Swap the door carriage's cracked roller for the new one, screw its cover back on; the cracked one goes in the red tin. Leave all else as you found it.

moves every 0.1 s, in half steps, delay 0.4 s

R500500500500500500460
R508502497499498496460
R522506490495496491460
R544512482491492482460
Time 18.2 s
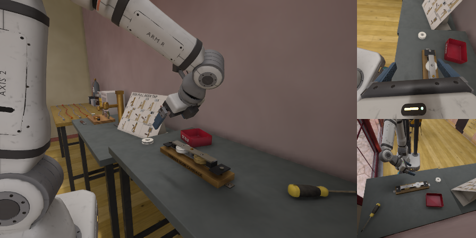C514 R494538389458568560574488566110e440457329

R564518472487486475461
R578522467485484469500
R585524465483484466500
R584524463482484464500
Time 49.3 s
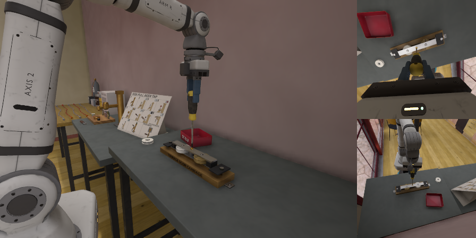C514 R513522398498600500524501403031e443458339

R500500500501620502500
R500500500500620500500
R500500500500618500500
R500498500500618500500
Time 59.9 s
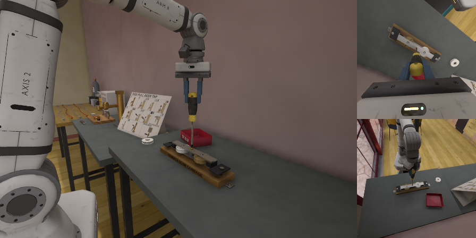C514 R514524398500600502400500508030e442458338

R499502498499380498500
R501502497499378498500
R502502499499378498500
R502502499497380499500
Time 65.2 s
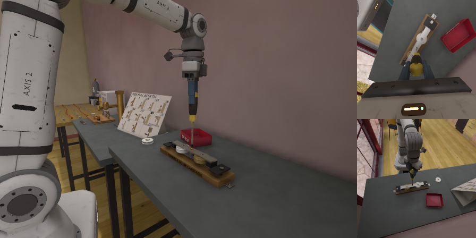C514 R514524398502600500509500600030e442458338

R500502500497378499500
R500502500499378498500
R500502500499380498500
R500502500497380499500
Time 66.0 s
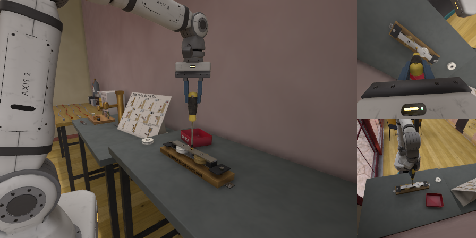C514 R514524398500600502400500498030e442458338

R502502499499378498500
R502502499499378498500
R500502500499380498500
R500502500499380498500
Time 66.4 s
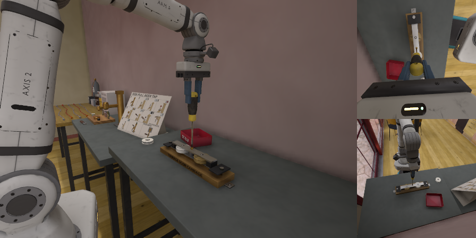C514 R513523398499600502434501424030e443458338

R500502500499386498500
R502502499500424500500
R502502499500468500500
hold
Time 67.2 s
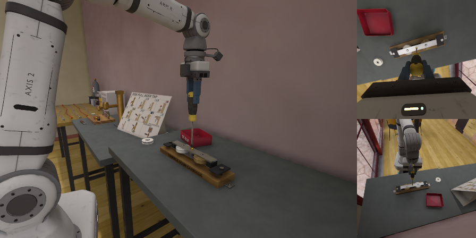C514 R513523398498600500544501410030e443459339

R500494500500588500500
R501498502501614502500
R501498502500620500500
R500498500500620500500
R500500500500618500500
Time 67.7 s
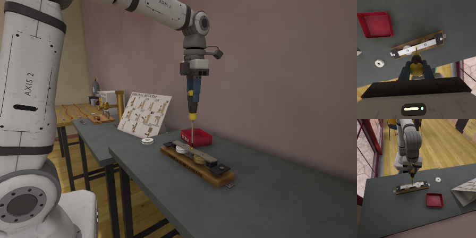C514 R513522397499600500525500403030e443458339

R500500500500618500500
R500500500500620500500
R500498500500620500500
R500500500500620500500
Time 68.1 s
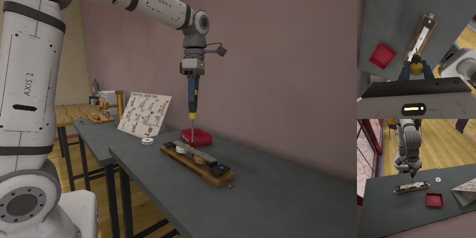C514 R514522398499600501445500416030e443458338

R500500500500620500500
R500500500501620502500
R500498500503620501500
R500500500500618500500
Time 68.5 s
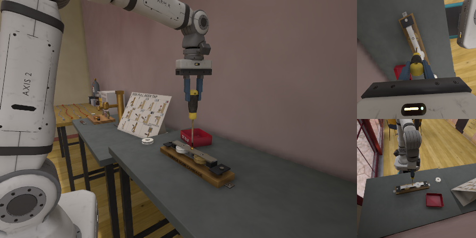C514 R514522398500600501401501484030e442458338

R499500498500618500500
R500500500500620500500
R502498499500620500500
R500498500500620500500
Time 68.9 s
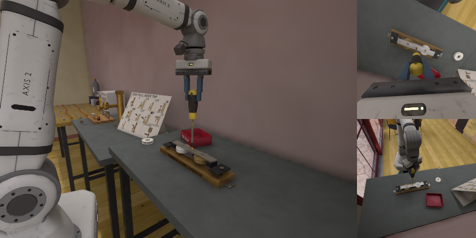C514 R514522398501600501416500554030e442458338

R499500498500620500500
R499500498500620500500
R500500500501620502500
R500500500502618499500
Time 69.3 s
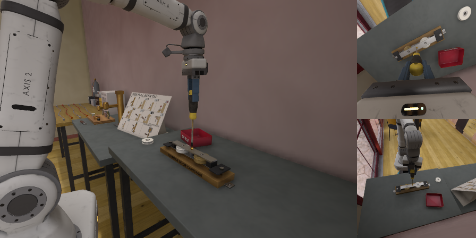C514 R514522398502600499494501600030e442458339

R499500498500606500500
R497498499500588500500
R500500500500554500500
hold
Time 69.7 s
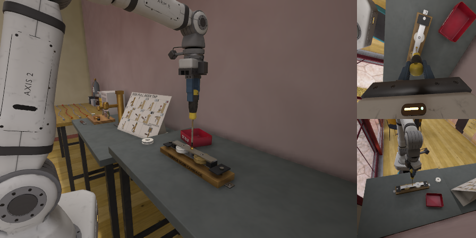C514 R514522398500600498571501571030e443458339

hold
R500498500500500500500
hold
R500504500
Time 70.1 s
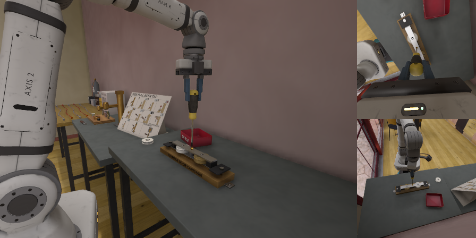C514 R514522397500600498596500527030e443458339

R500514500
R500516500500482500500
R500508500500452500500
R500504500500420500500
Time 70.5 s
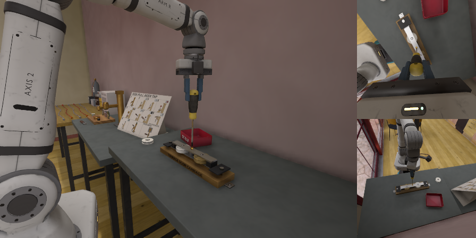C514 R514522397500600498596500526030e443458339

R500504500500396500500
R500504500500384500500
R500504500500380500500
R500504500500378500500
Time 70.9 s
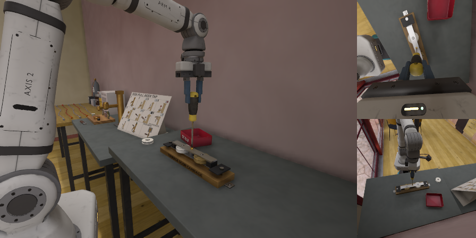C514 R514523397500600498589500546030e443458339

R500504500498378501500
R500504500498378501500
R500504500498380501500
R500504500498380501500
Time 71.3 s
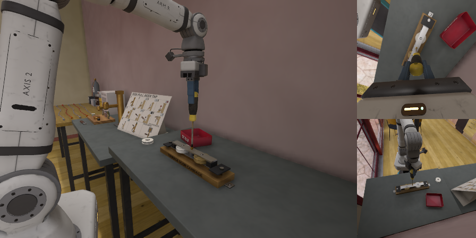C514 R514523397502600500519500598030e442458338

R500504500497378499500
R500504500497378499500
R499504498499380498500
R499504498499380498500
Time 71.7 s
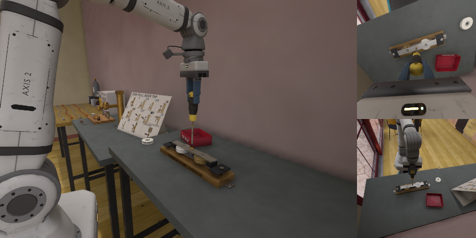C514 R514523398501600501440500580030e442458338

R500504500497378499500
R500504500497378499500
R500502500497378499500
R499502498499380498500
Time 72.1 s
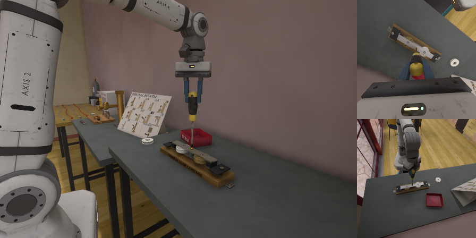C514 R514523398501600503400500509030e442458338

R502502499499380498500
R502502499500378500500
R502502499499378498500
R500502500499380498500
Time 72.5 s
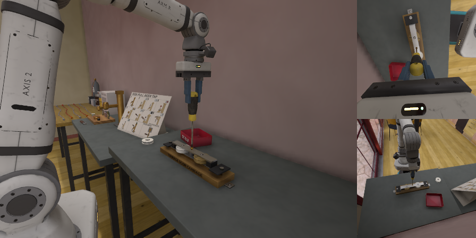C514 R513523398499600502427501432030e442458338

R500502500499380498500
R500502500499404498500
R500502500500448500500
hold
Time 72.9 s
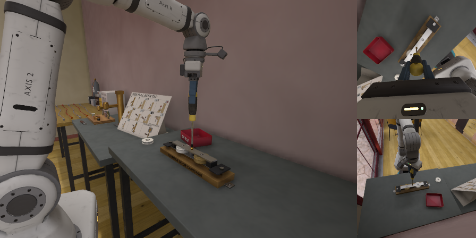C514 R513523398498600501502501400030e443459339

R502502499500498500500
hold
hold
R500494500500494500500
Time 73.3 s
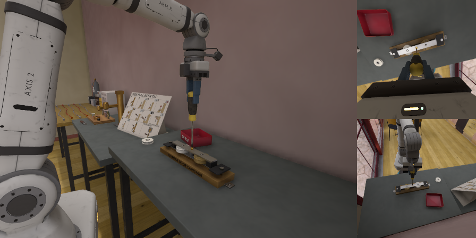C514 R513523398498600500544500410030e443459339

R500486500499496498500
R500486500499536498500
R500494500500582500500
R500500500501608502500
R500500500500612500500
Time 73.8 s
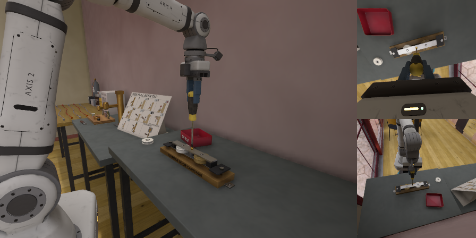C514 R514522398498600500546500411030e443459339

R500498500500612500500
R500498500500612500500
R500500500500614500500
R500500500500614500500
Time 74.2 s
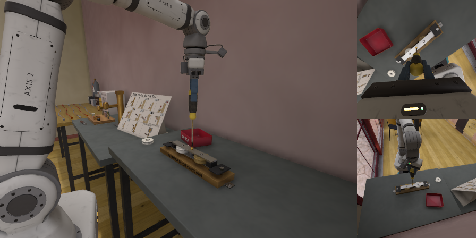C514 R514522398498600501482500402030e443458339

R500500500500614500500
R500498500500614500500
R500498500500612500500
R500500500501612502500
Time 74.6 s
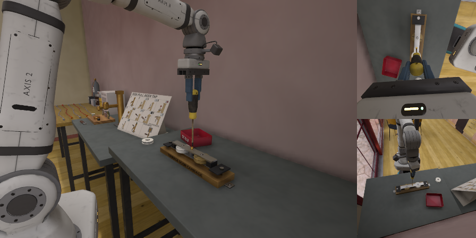C514 R514522398500600501418500443030e442458338

R500500500501614502500
R500500500500614500500
R500498500500614500500
R500500500500610500500
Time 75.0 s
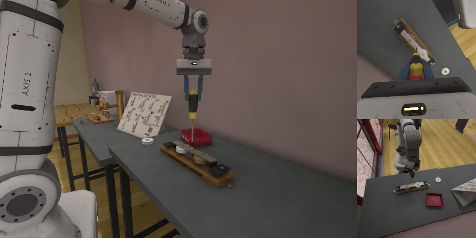C514 R514521398501600501402500519030e442458338

R500500500500592500500
R500500500500568500500
R499498498500540500500
hold
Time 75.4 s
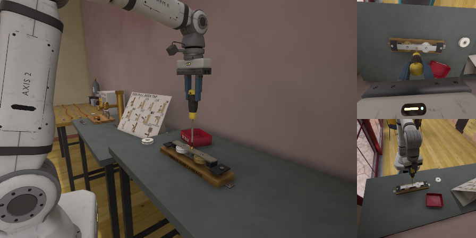C514 R514521398501600500444500583030e442458338

R500500500
hold
hold
hold
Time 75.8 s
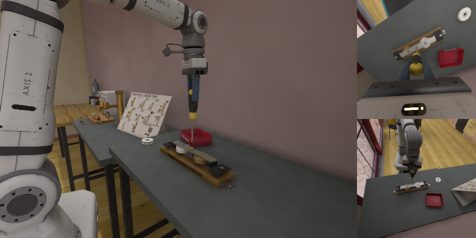C514 R514521398502600500474501597030e442458338

R500502500
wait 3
R500500500502500499500
R500502500
R499508498
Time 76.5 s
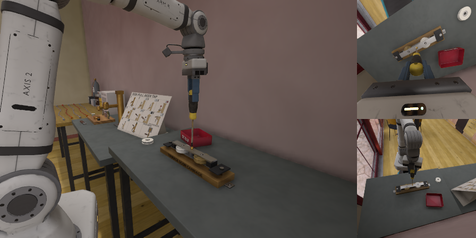C514 R514522398502600500474501597030e442458338

R498512501500496500500
R500510500500478500500
R500504500500452500500
R500504500500420500500
R500504500500396500500
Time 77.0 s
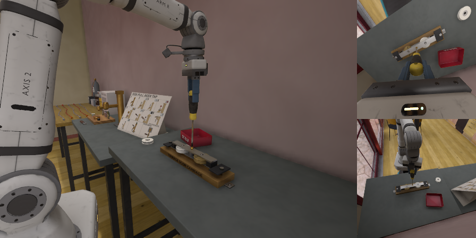C514 R514523398502600501474500596030e442458338

R498504501500384500500
R500504500498382501500
R500504500497382499500
R500504500498380501500
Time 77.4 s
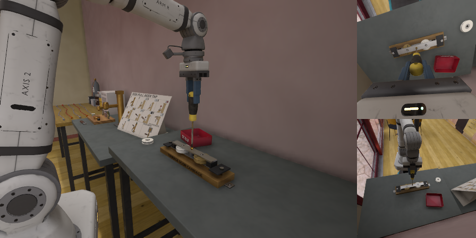C514 R514523398502600501438500579030e442458338

R500504500500380500500
R500504500500380500500
R500504500499382498500
R500504500499382498500
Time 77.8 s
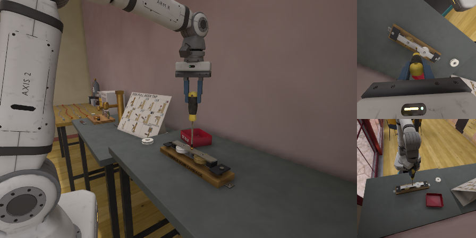C514 R514523398500600502400500509030e442458338

R499504498497380499500
R499504498498380501500
R500504500498380501500
R502504499500388500500
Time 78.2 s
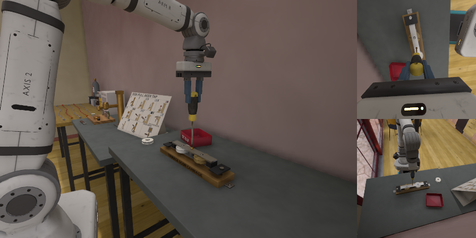C514 R514523398499600502420500441030e443458338

R500504500499426498500
hold
hold
R502504499
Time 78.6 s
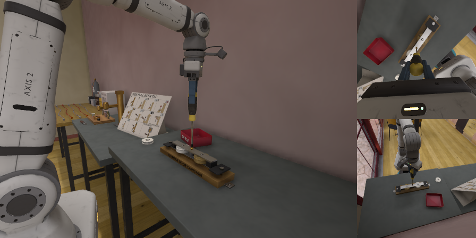C514 R513523398498600500499500400030e443459339

hold
R502496499500490500506
R502482499500476500500
R500476500500494500500
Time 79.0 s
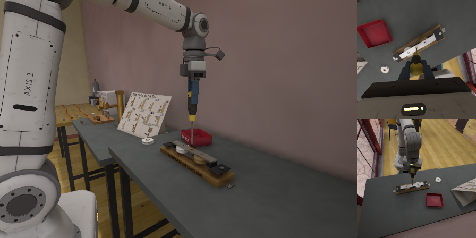C514 R513523398499600500521500402030e443458339

R500484500500542500500
R500496500500584500500
R500500500498600501500
R496498495497580499500
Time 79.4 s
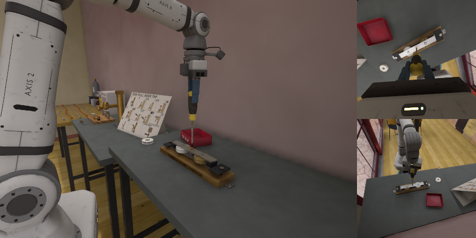C514 R514521398498600500530500405031e443459339

R492496490495544493500
R485498478491518486500
R479498465485512478500
R473502455481514473500
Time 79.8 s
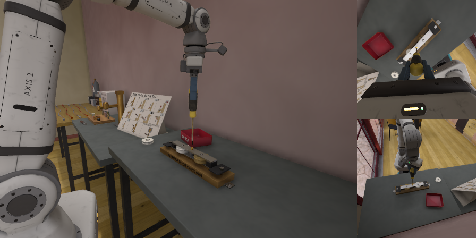C514 R513520398498600500476500403031e443458339

R471508451479514472500
R474518452477514472500
R476526453477516472500
R478528453479516472500
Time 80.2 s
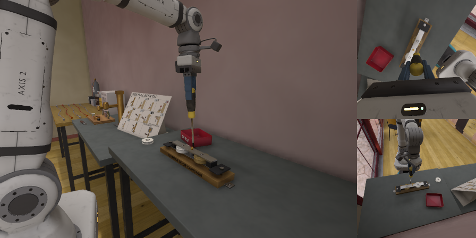C514 R510520392510599492460497408031e435457333

R478532453479514472500
R483538453479514472500
R485542452479516472500
R487544452479516472500
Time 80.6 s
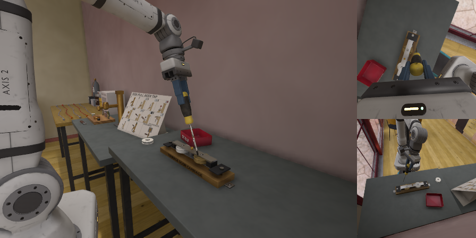C514 R505524383527593475449492414031e428456327

R487548452479516472500
R491554452477516472500
R495558451477516472500
R497562452479514472500
